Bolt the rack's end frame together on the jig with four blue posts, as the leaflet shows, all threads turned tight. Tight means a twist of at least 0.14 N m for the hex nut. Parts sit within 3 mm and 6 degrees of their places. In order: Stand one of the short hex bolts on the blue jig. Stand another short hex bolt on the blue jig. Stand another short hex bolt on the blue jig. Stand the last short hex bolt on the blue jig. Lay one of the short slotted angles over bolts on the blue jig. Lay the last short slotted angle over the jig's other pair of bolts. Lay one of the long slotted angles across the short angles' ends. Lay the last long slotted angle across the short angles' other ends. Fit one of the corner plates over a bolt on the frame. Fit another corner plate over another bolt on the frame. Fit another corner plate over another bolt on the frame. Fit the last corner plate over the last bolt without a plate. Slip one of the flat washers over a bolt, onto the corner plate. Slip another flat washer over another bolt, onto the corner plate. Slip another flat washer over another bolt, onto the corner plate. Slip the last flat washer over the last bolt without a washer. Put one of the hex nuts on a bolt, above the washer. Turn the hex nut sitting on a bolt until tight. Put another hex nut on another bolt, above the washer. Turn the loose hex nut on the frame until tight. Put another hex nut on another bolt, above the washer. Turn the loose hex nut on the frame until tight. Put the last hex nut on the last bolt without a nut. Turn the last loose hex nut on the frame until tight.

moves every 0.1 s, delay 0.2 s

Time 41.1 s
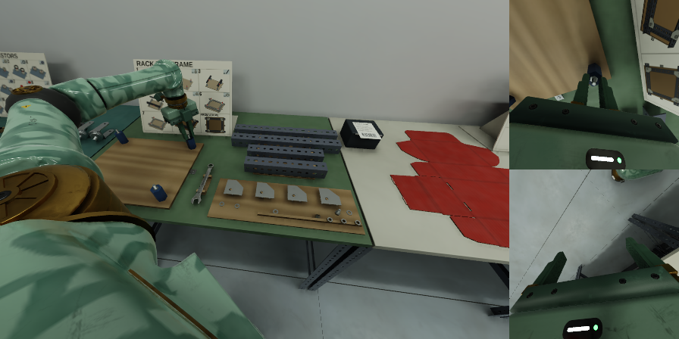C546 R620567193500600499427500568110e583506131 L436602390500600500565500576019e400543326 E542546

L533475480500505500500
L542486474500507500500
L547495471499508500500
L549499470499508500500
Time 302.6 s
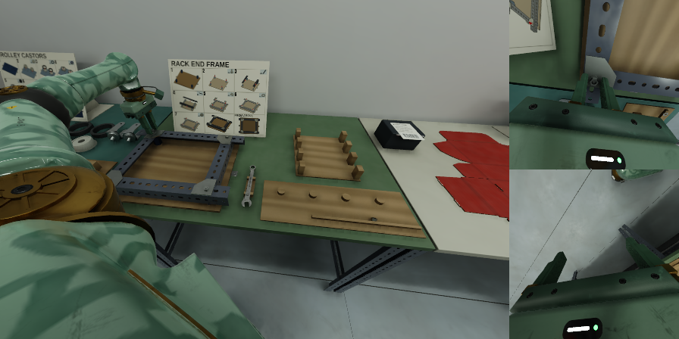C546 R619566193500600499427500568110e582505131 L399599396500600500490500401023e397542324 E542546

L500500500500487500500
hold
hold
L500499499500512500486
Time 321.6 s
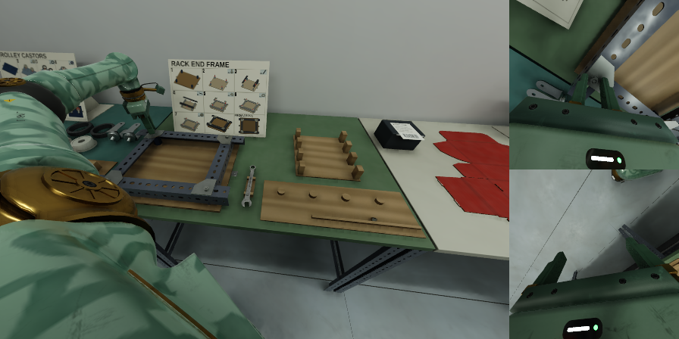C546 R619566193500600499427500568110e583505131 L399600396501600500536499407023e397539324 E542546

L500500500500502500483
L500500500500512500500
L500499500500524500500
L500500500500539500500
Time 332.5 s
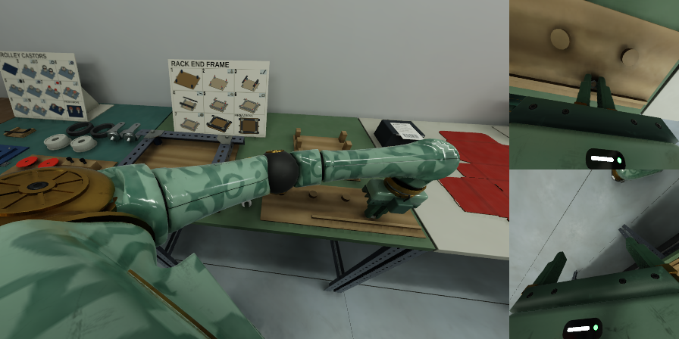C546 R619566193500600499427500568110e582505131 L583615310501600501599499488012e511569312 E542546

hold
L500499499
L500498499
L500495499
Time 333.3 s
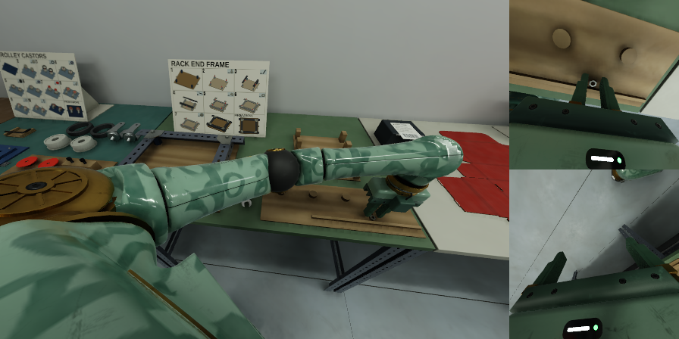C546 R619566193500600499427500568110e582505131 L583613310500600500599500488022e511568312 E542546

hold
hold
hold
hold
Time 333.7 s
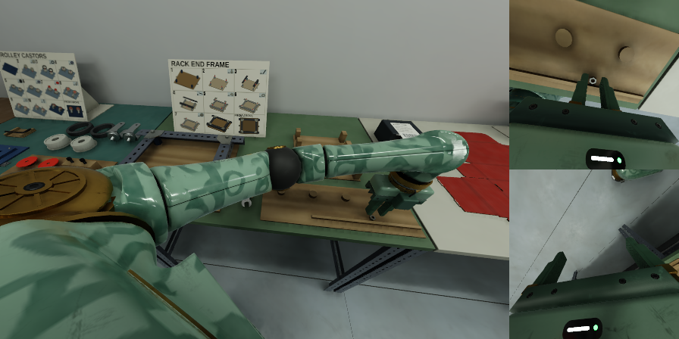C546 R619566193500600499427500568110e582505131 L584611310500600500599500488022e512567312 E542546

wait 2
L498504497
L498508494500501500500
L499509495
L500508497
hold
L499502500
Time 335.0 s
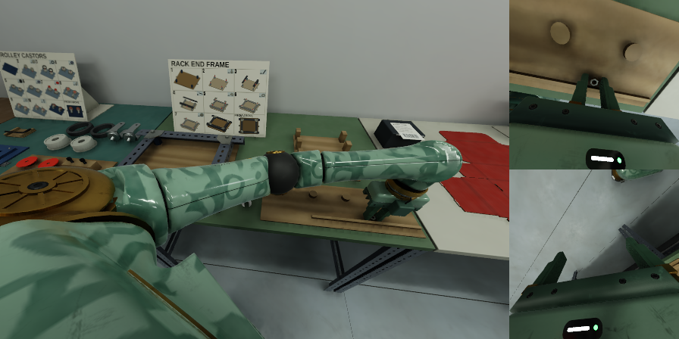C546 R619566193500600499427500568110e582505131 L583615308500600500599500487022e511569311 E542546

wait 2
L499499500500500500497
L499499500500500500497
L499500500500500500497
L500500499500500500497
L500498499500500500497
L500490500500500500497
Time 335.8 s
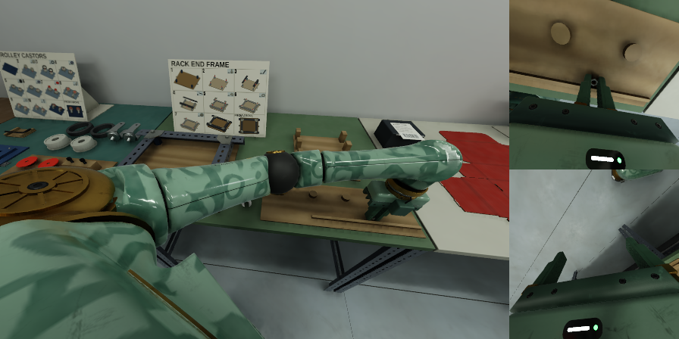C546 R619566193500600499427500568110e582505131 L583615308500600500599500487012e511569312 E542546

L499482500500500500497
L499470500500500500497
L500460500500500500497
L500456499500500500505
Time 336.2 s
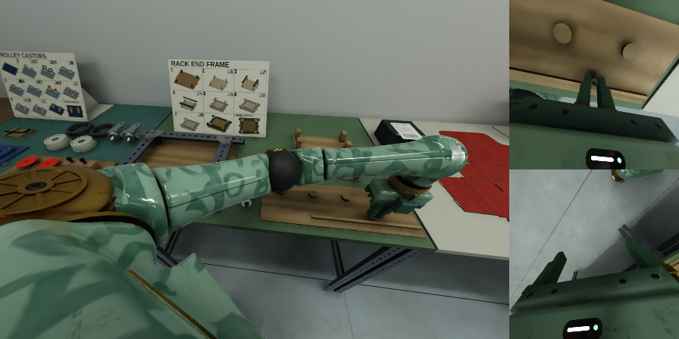C546 R619566193500600499427500568110e582505131 L583611308499600499599500487012e512567312 E542546

L499459499
L499468499
L500479500
L500489500
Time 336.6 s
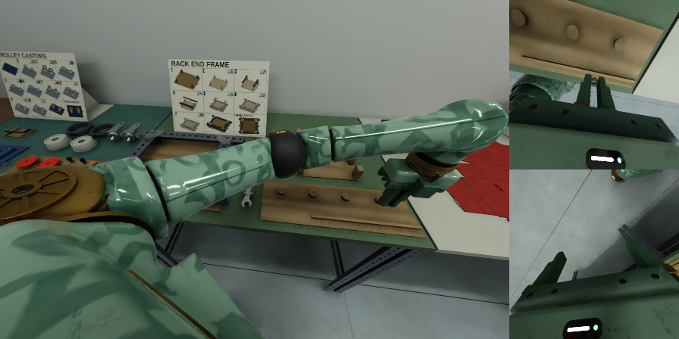C546 R619566193500600499427500568110e582505131 L583595308500600500599500487012e513558315 E542546

hold
hold
hold
B497502500
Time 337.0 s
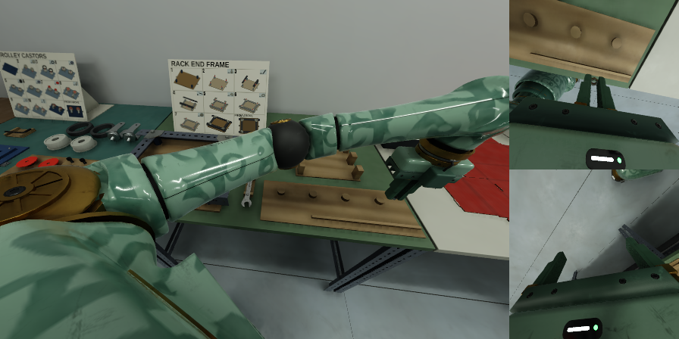C546 R619566193500600499427500568110e582505131 L583589308499600500599501487012e514553315 E542546

B489507500
B477513500
B465519500
B455525500
B449529500
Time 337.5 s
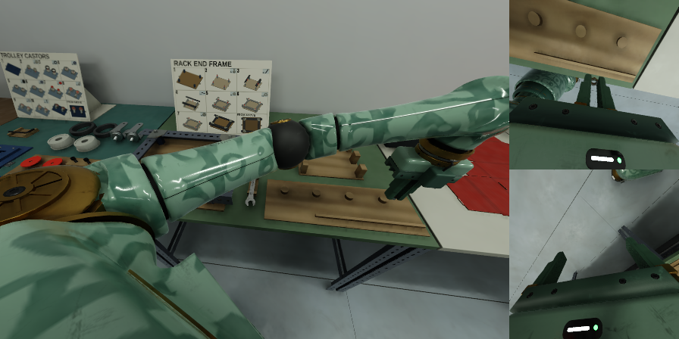C546 R619566193499600499427500568110e581505131 L583589308499600499599501487012e513553314 E542546

B445531500
B445531499
B447529499
B454525500
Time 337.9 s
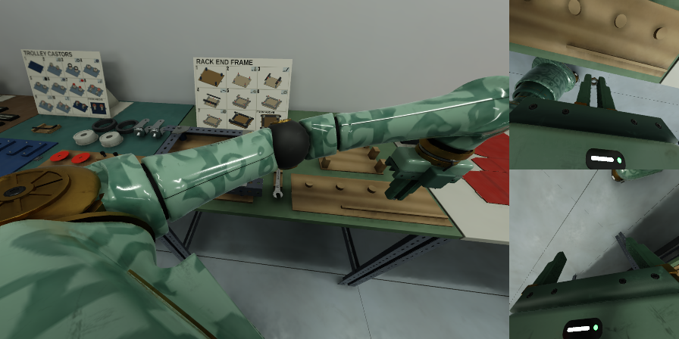C546 R619566193500600499427500568110e582505131 L583589308499600500599501487012e514553315 E542546

B463521500
B474515500
B486508500
hold
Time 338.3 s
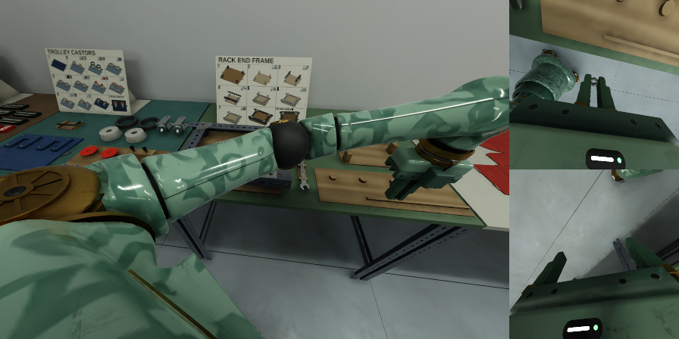C546 R619566193500600499427501568110e583505132 L583589308500600500599500487012e514554315 E542546

hold
hold
hold
hold
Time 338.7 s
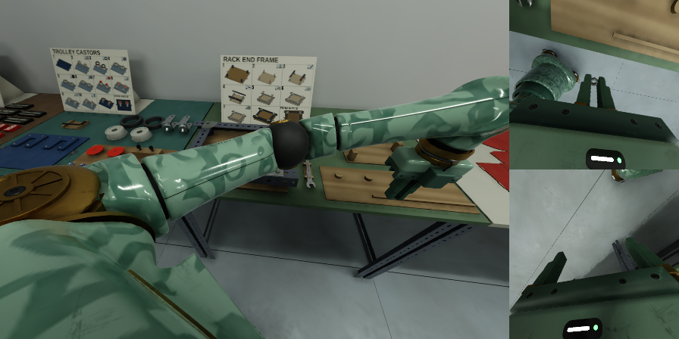C546 R619566193500600499427500568110e582505131 L583589308499600499599501487012e513553315 E542546

hold
L493495502500494500500
L484490504500487500500
L470491509500477500500
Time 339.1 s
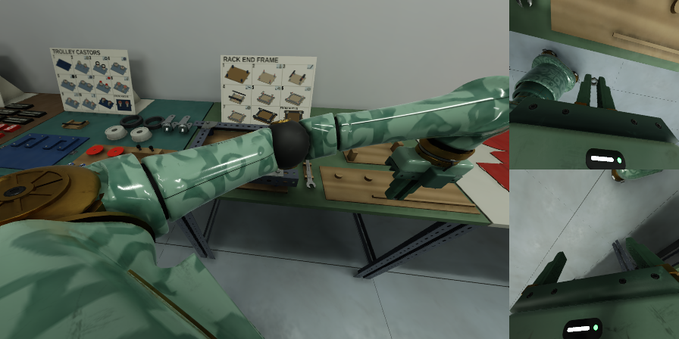C546 R619566193500600499427500568110e582505131 L583589308499600500599501487012e514553315 E542546

L460496512500468500500
L453499513499463500500
L452500513499462501500
L452500513499462501500
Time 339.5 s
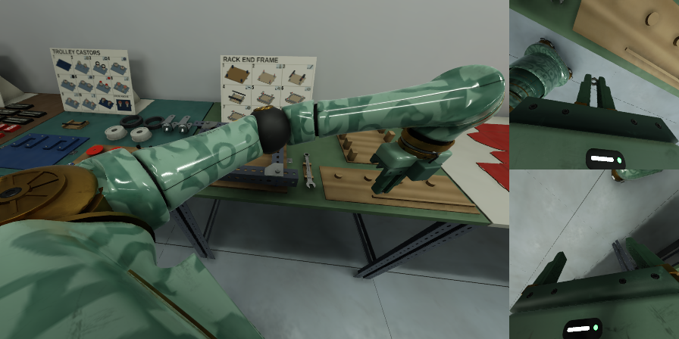C546 R619566193500600499427500568110e582505131 L572586311501600501598499518012e504551326 E542546

L452500513499462501500e456489524
L452500513499462501500
L452500513499462501500
L453499513499462501500
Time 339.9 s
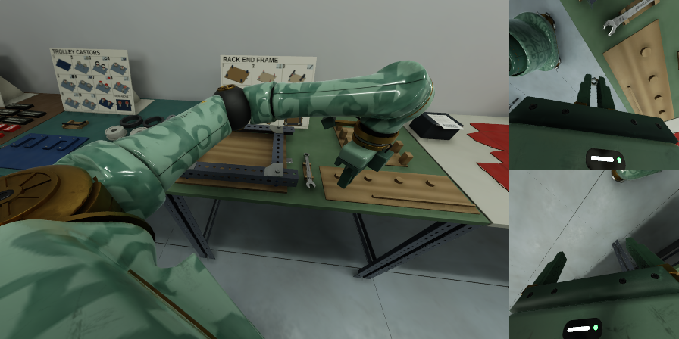C546 R619566193500600499427500568110e582505131 L553586317501600500575499567012e485546339 E542546

L453499512499462501500
L452500513499462500500
L452500513500462500500
L452500513500462501500
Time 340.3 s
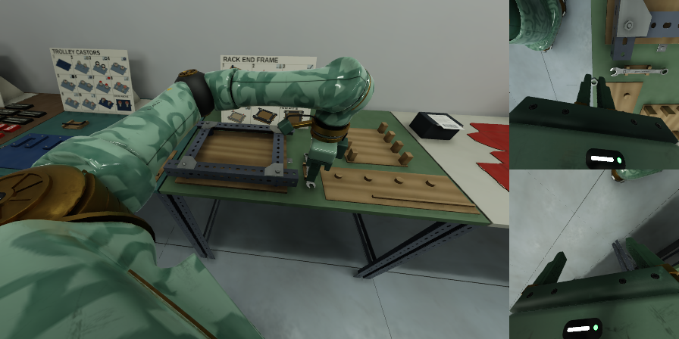C546 R619566193500600499427500568110e582505131 L534587323500600500529500596012e465541345 E542546

L453499513499462501500e450496497
L453499513499462500500
L452500513500461500500
L452500513500461501500
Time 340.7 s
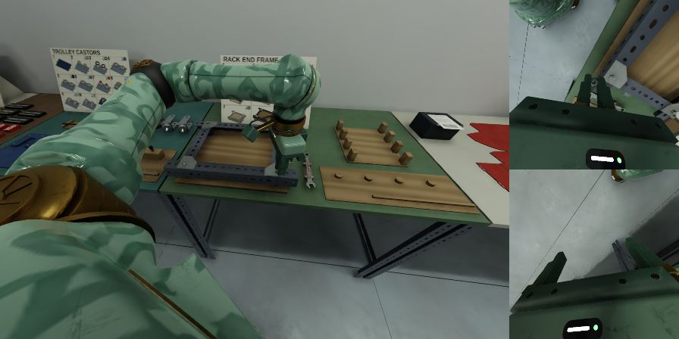C546 R619566193500600499427500568110e582505131 L514587328500600500476500597012e444538346 E542546

L452500513499462501500
L452500513499462500500
L452500513500462500500
L452500513500461501500
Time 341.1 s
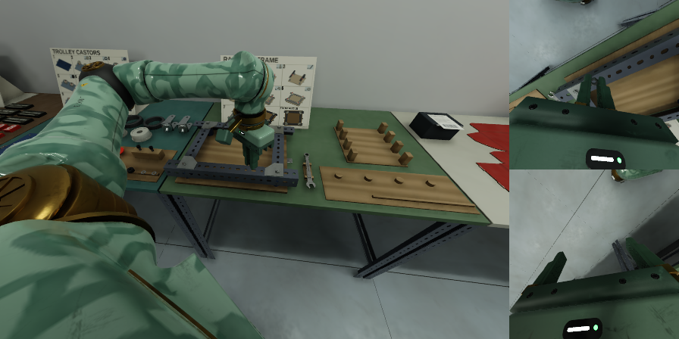C546 R619566193500600499427500568110e582505131 L495587334500600500429500570012e423538340 E542546

L452500514500461501500
L453500513500462500500
L452500513500462500500
L452500513500462501500
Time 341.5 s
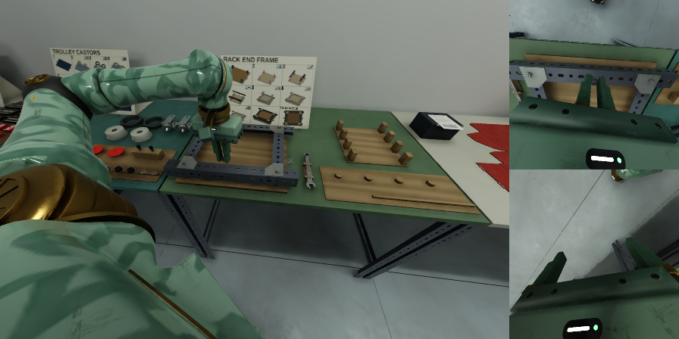C546 R619566193500600499427500568110e582505131 L476587340500600500402500522012e404540330 E542546

L452500513500462501500
L454500513500463500500e477509470
L456502512500465500500e481509472
L469507509500475501500
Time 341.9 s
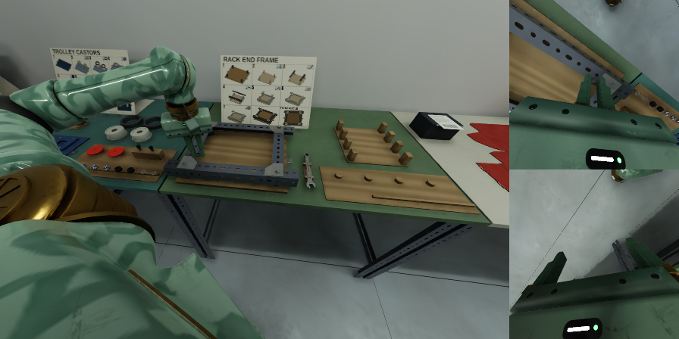C546 R619566193500600499427500568110e582505131 L456587345500600500405500468012e390544316 E542546

L483512505500486501500
L493510502
hold
hold
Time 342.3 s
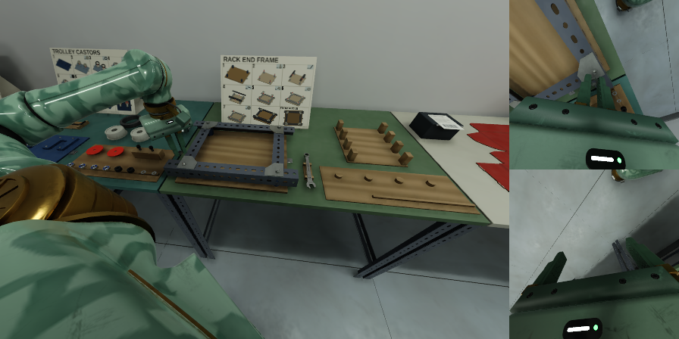C546 R619566193500600499427500568110e582505131 L443589349500600500423500436012e385546308 E542546

hold
hold
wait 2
L501506499500499500500
L502513499
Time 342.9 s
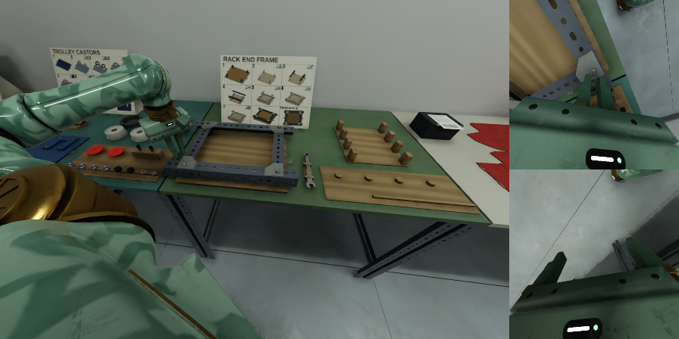C546 R619566193500600499427500568110e582505131 L442590349500600500424500435012e384547307 E542546

L501516500
L500515500
L500511499
L500507499
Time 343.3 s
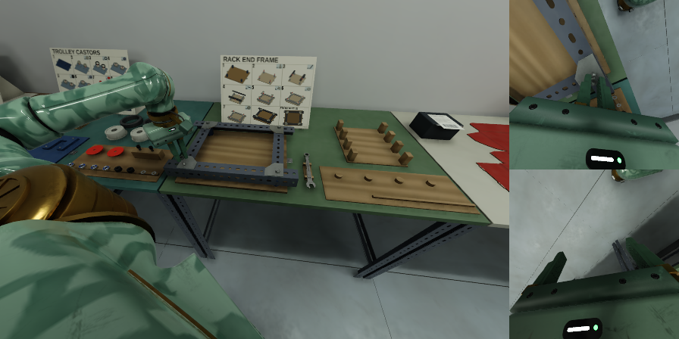C546 R619566193500600499427500568110e582505131 L443595349500600500424500435012e384547307 E542546

L500504500
hold
hold
hold
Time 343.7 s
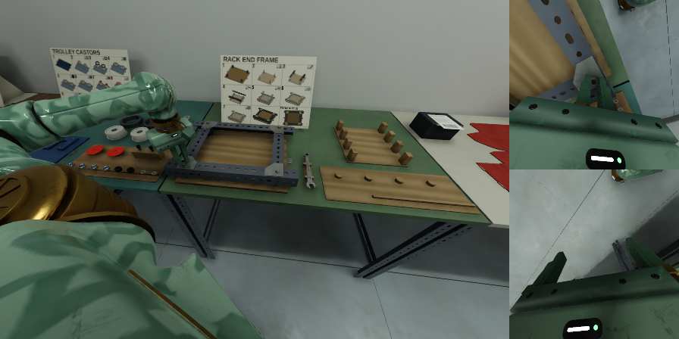C546 R619566193500600499427500568110e582505131 L443598349500600500424500435012e384547307 E542546

L500500500500505500506e500504500
L500500500500511500500e500504500
L500500500500521500500
L500500499500530499500
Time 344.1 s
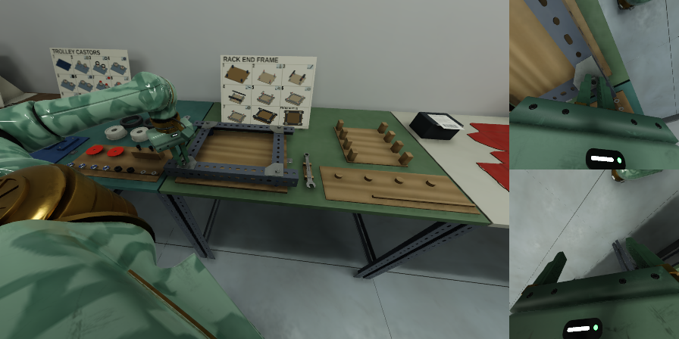C546 R619566193500600499427500568110e582505131 L443598349500600500421500438012e384547307 E542546

L500500499500541500500e499507499
L500500499500549500500
Re500500500 L500500500500553500500e500509499
L499500500500554500500
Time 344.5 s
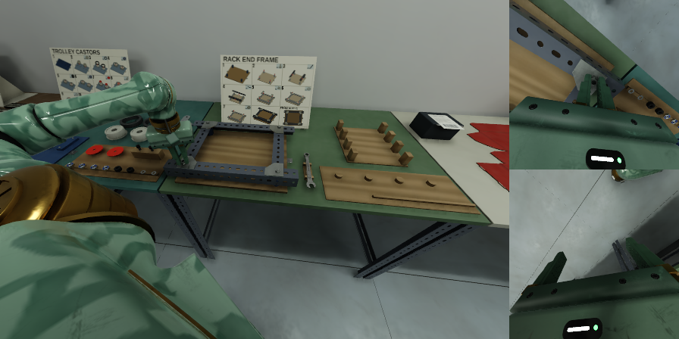C546 R619566193500600499427500568110e582504131 L443598349500600500402500483012e384549306 E542546

L499500500500554500500e501509499
L500501500500554500500
L500501500500554500500e501510499
L500501500500554500500
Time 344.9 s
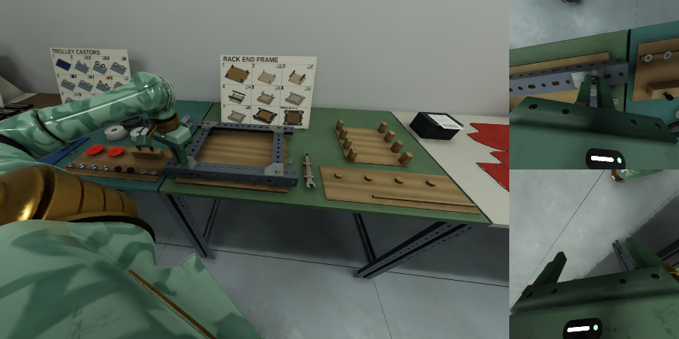C546 R619566193500600499427500568110e582505131 L442598349500600500418500557012e384552306 E542546

L500501500500554500500e502510500
L500501500500554500500
L501501500500553500500e502511500
L501501500500554500500
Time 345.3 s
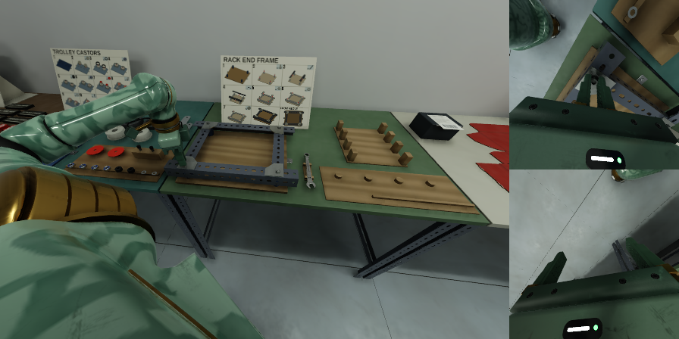C546 R619567193500600499427500568110e583505131 L442599350500600500481500598012e385556306 E542546

L501501500500554500500e503510501
L501501500500554499500
L501501500500554499500
L501501500500554500500
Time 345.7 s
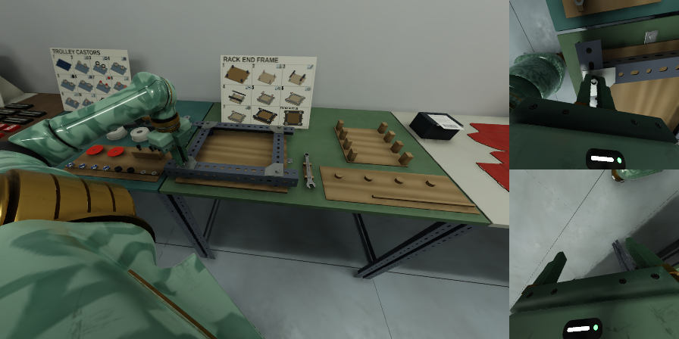C546 R619566193500600499427500568110e582505131 L442598350499600500555500583012e386559307 E542546

L502501500501554500500
L502501500500554500500e499498500
L502501500500554499500
L501501499500554500500e499499499
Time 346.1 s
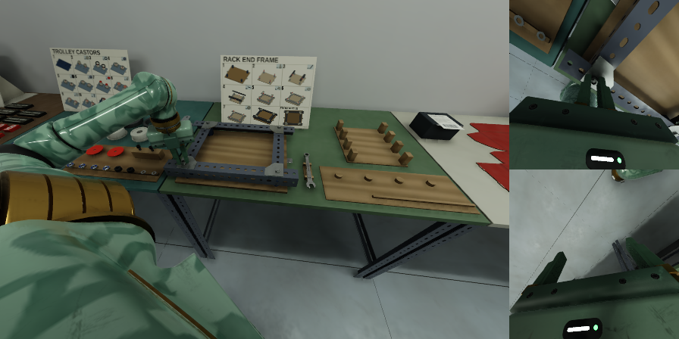C546 R619566193500600499427500568110e582505131 L442598350500600500598500519012e387561307 E542546

L502501499500553500500
L502501499500554500500
L501501499500554499500e500501499
L501501499500551499500
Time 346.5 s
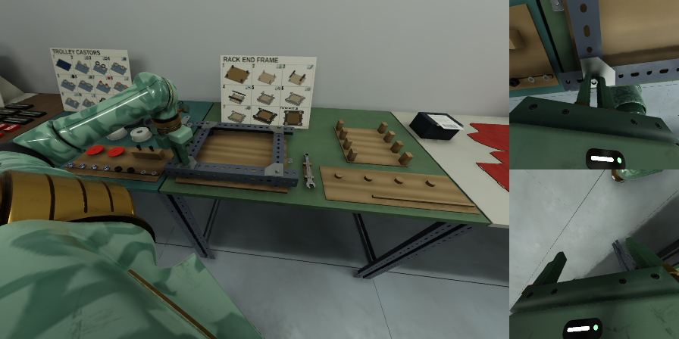C546 R619566193500600499427500568110e583505131 L443599350499600500584501445012e387560308 E542546

L501501499500533500500
hold
hold
L501501500500500499500
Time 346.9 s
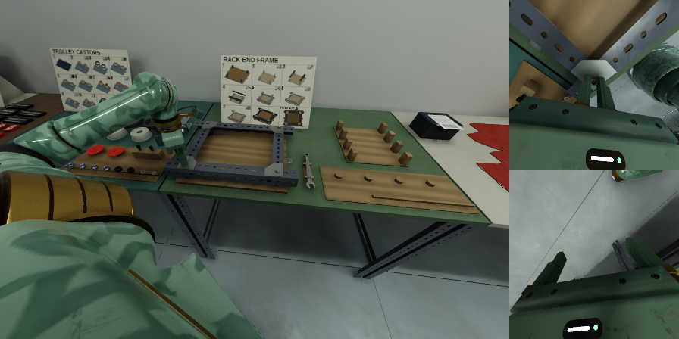C546 R619566193500600499427500568110e583505131 L443599350499600500540500408012e387561307 E542546

hold
hold
L500501499500488500511
L499502499500474499500
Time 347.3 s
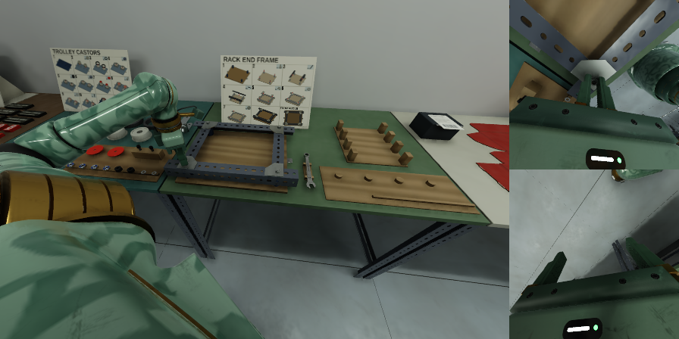C546 R619566193500600499427500568110e583505131 L443599350500600500539500408012e387561308 E542546

L498501499500459499500
L499500499500448500500e497491499
L500499500500443500500
L500499500500442500500e498491500
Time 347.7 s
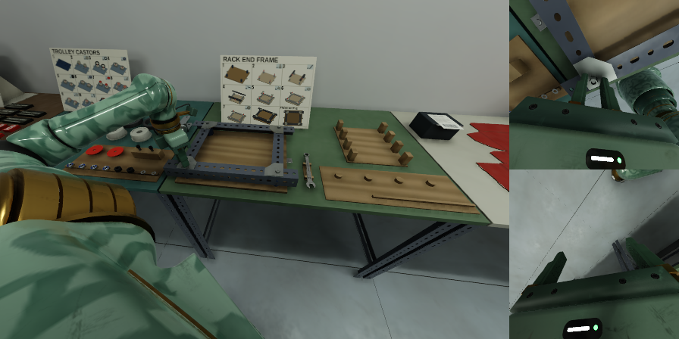C546 R619566193500600499427500568110e582505131 L443599350500600500574500433023e386559306 E542546

L499499500500442500500
L499499499500443500500e499493500
L500500500500443499500
L500500500500442499500e500495500
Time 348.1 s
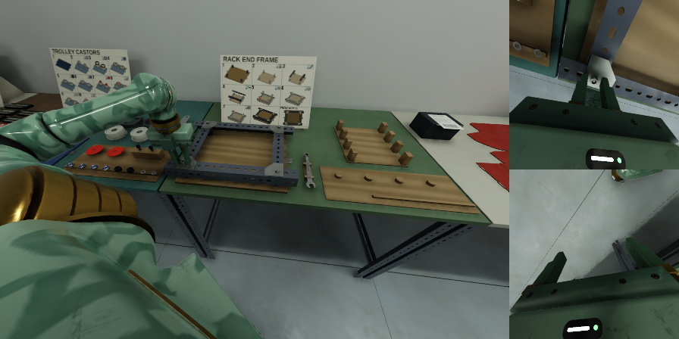C546 R619566193500600499427500568110e582505131 L443599350500600500600500510023e385554307 E542546

L500500500500442500500
L500499500500443500500
L500499500499442500500e499493500
L500499500499442499500
